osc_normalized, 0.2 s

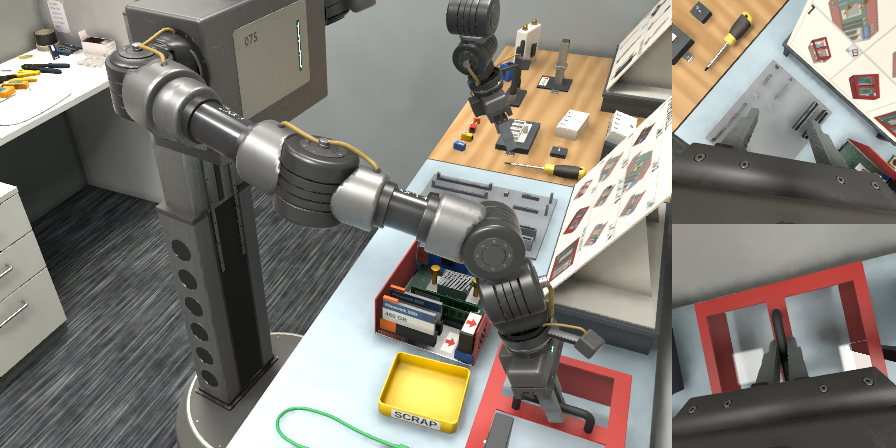R 788 -258 123, 42 5 -91, 13 -99 0, 11. L 492 318 212, 33 23 -91, 57 -82 0, 68. Base. Camera 853 -891 857, -45 68 -58, 84 54 -3

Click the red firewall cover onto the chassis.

[-0.064, 0.059, 0.252, 0.000, 0.000, 0.000, 0.99, 0.000, 0.000, 0.000, 0.000, 0.000, 0.000, -0.24, 0.000, 0.000, 0.000]
